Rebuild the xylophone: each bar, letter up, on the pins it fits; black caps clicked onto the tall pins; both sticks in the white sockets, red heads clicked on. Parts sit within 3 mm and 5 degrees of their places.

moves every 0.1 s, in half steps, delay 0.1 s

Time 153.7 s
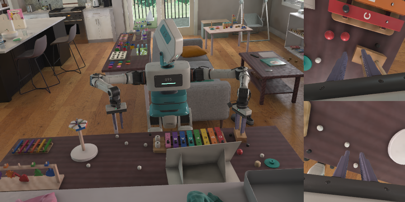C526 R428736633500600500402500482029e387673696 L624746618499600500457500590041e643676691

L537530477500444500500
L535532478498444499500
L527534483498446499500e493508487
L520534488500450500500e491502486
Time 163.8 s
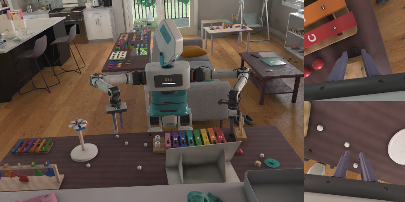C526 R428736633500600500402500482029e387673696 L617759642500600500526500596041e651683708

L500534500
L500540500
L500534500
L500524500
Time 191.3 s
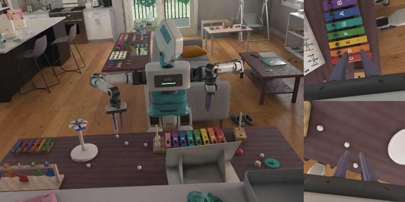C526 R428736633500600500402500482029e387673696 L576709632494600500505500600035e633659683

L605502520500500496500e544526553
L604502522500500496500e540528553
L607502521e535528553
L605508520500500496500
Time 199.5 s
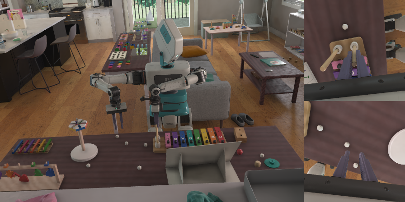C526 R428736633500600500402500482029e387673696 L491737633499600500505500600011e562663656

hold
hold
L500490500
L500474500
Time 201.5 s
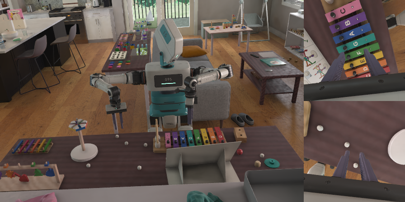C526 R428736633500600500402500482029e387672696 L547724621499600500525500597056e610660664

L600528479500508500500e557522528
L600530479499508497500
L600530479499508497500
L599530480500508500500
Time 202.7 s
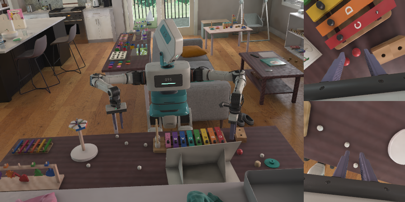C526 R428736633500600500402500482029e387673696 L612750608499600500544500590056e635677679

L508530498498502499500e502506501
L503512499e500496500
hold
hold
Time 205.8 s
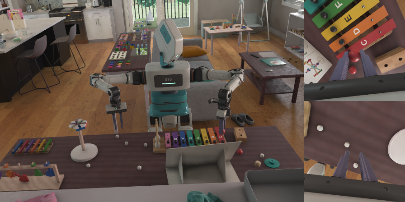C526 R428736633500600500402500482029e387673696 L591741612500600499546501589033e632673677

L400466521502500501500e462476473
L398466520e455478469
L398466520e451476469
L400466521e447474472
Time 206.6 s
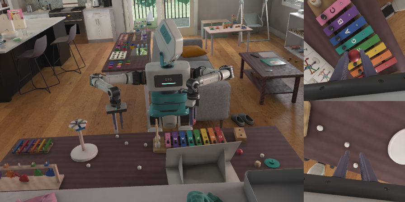C526 R428736633500600500402500482029e387673696 L546725622500600500545500589033e610661664

L401466520e425476483
L400466521e422480485
L400466521e417480490
L398468520e413482497
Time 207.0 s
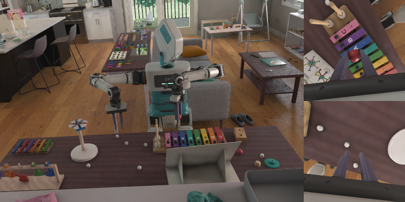C526 R428736633500600500402500482029e387672696 L523718626500600500545500589033e593656659

L398472520e409484501
L398478520e407490505
L404496519e413500506
L415518518e425512505
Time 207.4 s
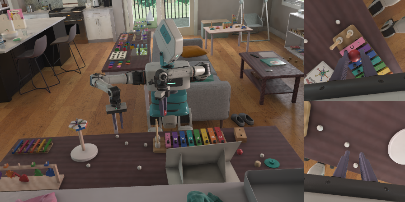C526 R428736633500600500402500482029e387673696 L500712631500600500545499589033e572653659

L444530511e454516501
L476532503e484516496
L496522500e500508496
hold
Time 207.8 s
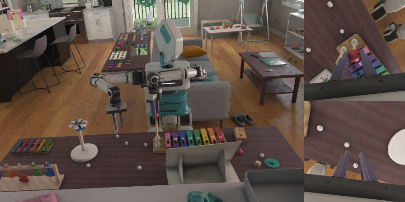C526 R428736633500600500402500482029e387672696 L490718633500600500545500589033e560656660

hold
hold
L498508499
L498516499
L499520502
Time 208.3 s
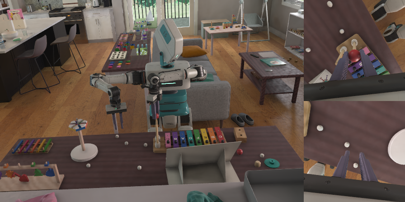C526 R428736633500600500402500482029e387672696 L490719633500600500545500589033e561656659

L499520502
L500520500
L501520498
hold
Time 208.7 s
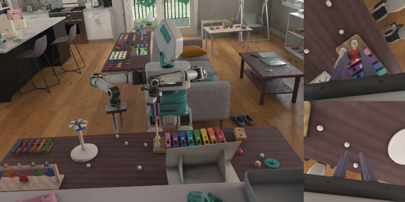C526 R428736633500600500402500482029e387672696 L490723633500600500545500589033e561658658

hold
hold
L502518501
L502526501
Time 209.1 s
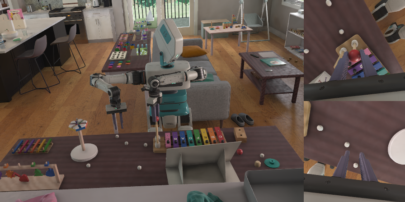C526 R428736633500600500402500482029e387672696 L490724633500600500545500589033e561658658

L500528500
L500534500
L500536500
hold
hold
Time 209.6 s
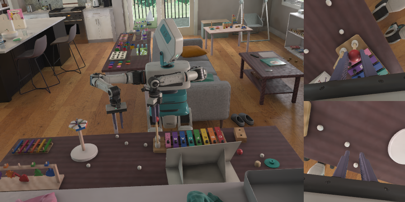C526 R428736633500600500402500482029e387672696 L490725633499600499545501589033e561659658

L502518501
L502504501
L500502500
hold
hold
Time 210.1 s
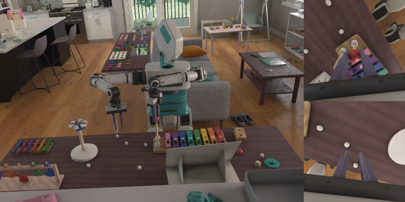C526 R428736633500600500402500482029e387673696 L490725633500600500545500589033e561659658

hold
L500502500500500500518
hold
hold
hold
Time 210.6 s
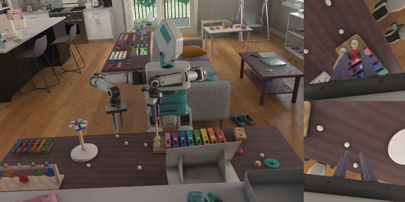C526 R428736633500600500402500482029e387672696 L490725633500600500545500589035e561659658

L500496500
L500482500e499486506
L500464500e497478510
L507440499502498501500e501474512
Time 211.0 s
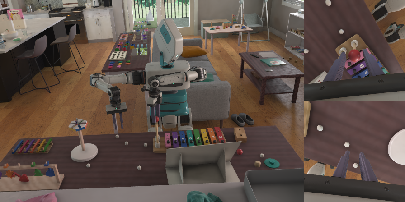C526 R428736633500600500402500482029e387672696 L490723633500600500545500589051e561658658

L521424495501496503506e512468511
L552442483499492502500e546474504
L583472472501490503500e577488496
L597500468503490504500e592502493
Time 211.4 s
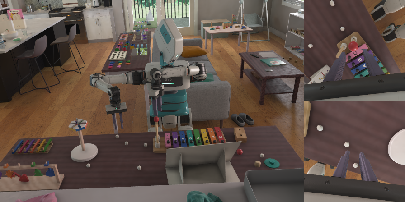C526 R428736633500600500402500482029e387672696 L496710631499600500542501591051e566652660

L598518469501490503500e591512495
L598528469499492502500e588516497
L597530468502492501500e582518503
L596530470502492501500
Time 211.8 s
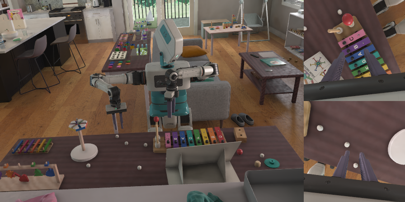C526 R428736633500600500402500482029e387673696 L518712624496600500536502593057e586654659

L596532470501492503500
L597532468501492503500
L596532470502494501500e562524515
L596532470500494500500e558518520
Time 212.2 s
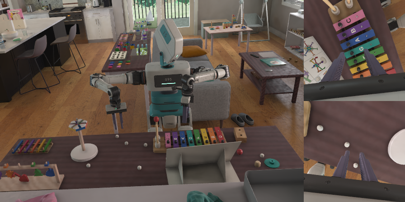C526 R428736633500600500402500482029e387673696 L539719617493600501530501596057e604660661

L596530470499492502500e555520520
L597530468501492503500e549524519
L597532468502492501500e542524518
L594532469500492500500e538524518
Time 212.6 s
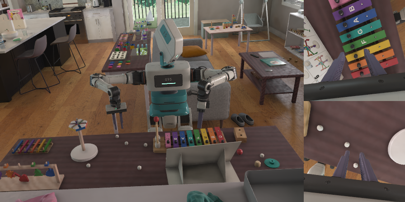C526 R428736633500600500402500482029e387673696 L561726610492600501524501597057e616665666

L594530469499492502500e533522515
L597530468501492503500e526520514
L596532470502492501500
L596532470500492500500
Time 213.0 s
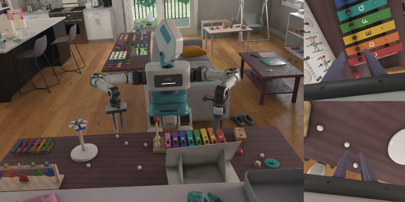C526 R428736633500600500402500482029e387673696 L582733603490599501518501598057e623670669

L594534469499492502500
L594540469499492502500
L589546470501492503500
L575556474502492501500
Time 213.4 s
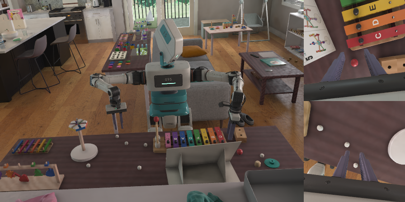C526 R428736633500600500402500482029e387673696 L604741597488599501512501599057e626676670

L559564479500492500500e485530485
L536556488500494500500e489524492
L514540494500496500500e493516496
L504520497
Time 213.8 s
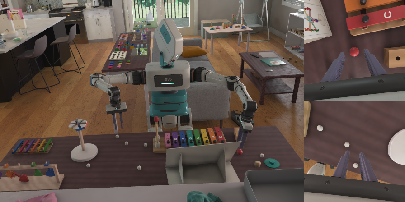C526 R428736633500600500402500482029e387672696 L617754592486599502507499600057e622683666

L501506498498498499500
hold
hold
L501512498
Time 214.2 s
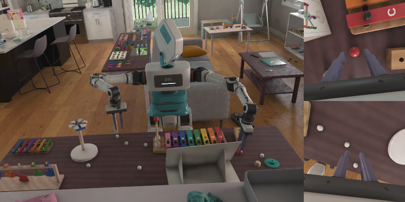C526 R428736633500600500402500482029e387673696 L617757592486599501505500600057e622684666

L501526498
L500540500
L500546500
L500542500
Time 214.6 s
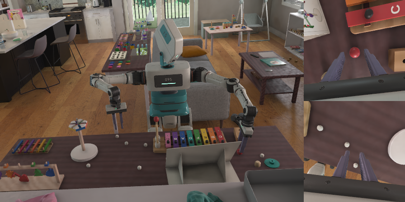C526 R428736633500600500402500482029e387673696 L618762592486599501505500600057e622686666

L500528500
L500512500
hold
hold
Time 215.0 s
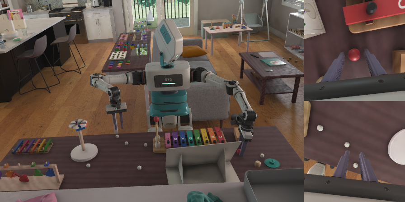C526 R428736633500600500402500482029e387673696 L618768592486599501505500600057e621690666

L500500500500500500460
L500500500500500500460
L500500500500500500460
hold
L500500500500500500460
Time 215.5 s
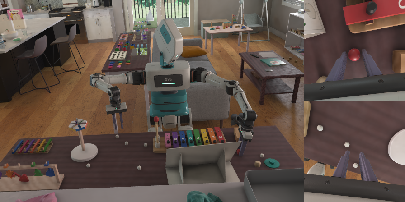C526 R428736633500600500402500482029e387673696 L618768592486599501505500600035e621690666

L500500500500500500490
L500498500500500500490
L500484500500500500490
L497462501
L486436501500498500500
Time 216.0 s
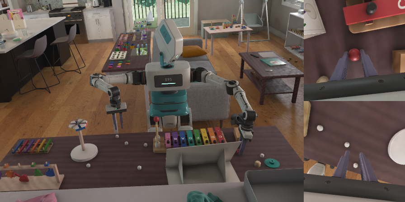C526 R428736633500600500402500482029e387673696 L618767592486599501505500600033e622689666

L470416505500496500500e512456511
L449414511500496500500e512450511
L428424516502496501500e506458510
L414440517502496501500e498466504
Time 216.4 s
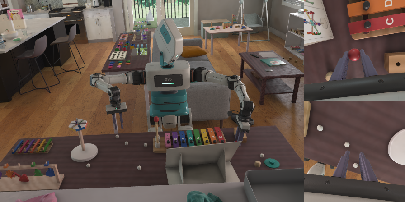C526 R428736633500600500402500482029e387672696 L611750593486599500503501600033e625680668

L405452517502496501500e490472497
L399458519502496501500e484476492
L397464518500496500500e481476492
L397466519499496502500e476480485
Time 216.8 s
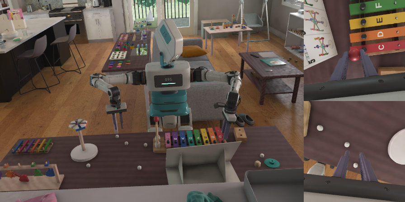C526 R428736633500600500402500482029e387673696 L590739597487599500500500600033e623673668

L397466519501496503500e470480484
L397466518502496501500e460476481
L397468518500496500500e458474482
L397466519500496500500
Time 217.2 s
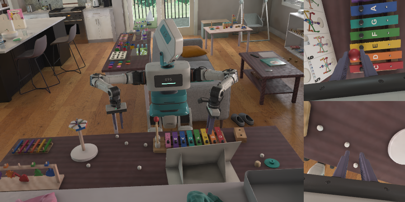C526 R428736633500600500402500482029e387673696 L567731601487599499496500600033e616668665

L397466519501496503500
L397466518501496503500
L397466518500496500500e436474484
L397466519500496500500e430470487
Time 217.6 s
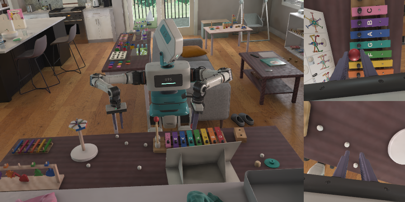C526 R428736633500600500402500482029e387672696 L544724605486599499493500600033e605664660

L397466518
L397466518499496502500
L397468518
L397472519500496500500e413484501
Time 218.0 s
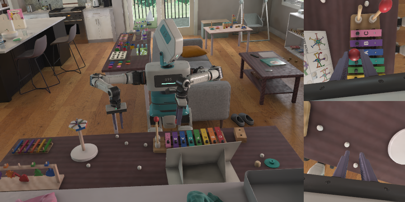C526 R428736633500600500402500482029e387673696 L521716609487599499490500600033e588658657

L397480519500494500500e409486505
L402498518499494502500e416498505
L412516516499496502500
L443530508
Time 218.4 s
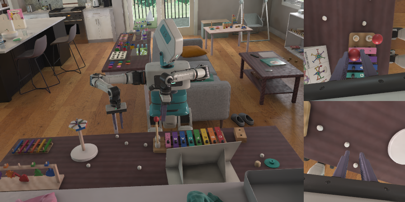C526 R428736633500600500402500482029e387673696 L498712614487599499486500599033e568656658

L476534503499498502500
L496520500
L500506500
hold
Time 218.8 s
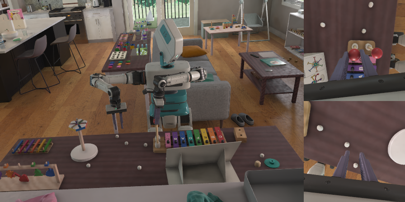C526 R428736633500600500402500482029e387673696 L490718615486599498485500599033e562659658

hold
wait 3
L501500498
hold
hold
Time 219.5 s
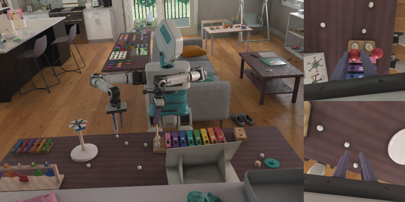C526 R428736633500600500402500482029e387673696 L491718615486599498485500599033e562659658

hold
L499508502
L499516502
L500520500
L500522500
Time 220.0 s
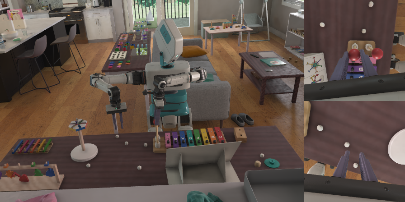C526 R428736633500600500402500482029e387673696 L490720615486599498485500599033e562660657

L500522500
L502520501
hold
L500510500501500498500
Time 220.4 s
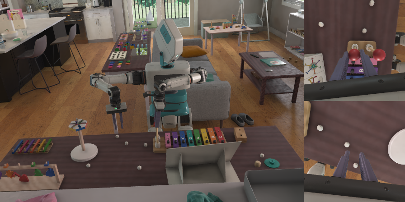C526 R428736633500600500402500482029e387673696 L490723615486599498485500599033e564662656

hold
hold
L500518500
L500526500
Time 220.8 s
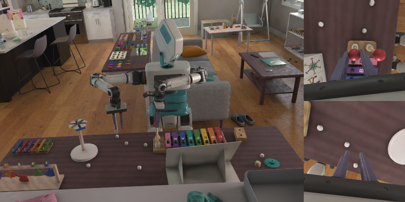C526 R428736633500600500402500482029e387673696 L490723615486599498485500599033e563662656

L502530501e501504498
L501534503
L501536503
L500536500
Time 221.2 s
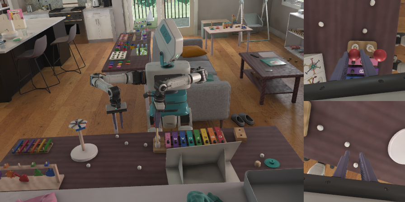C526 R428736633500600499402500482029e387673696 L490724615485599497485501599033e564662656

hold
hold
L499520502
L499506502
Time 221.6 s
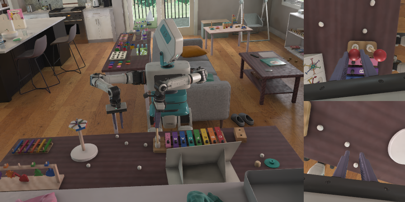C526 R428736633500600500402500482029e387673696 L490724615485599497484501599033e564662656

L500502500
hold
hold
hold
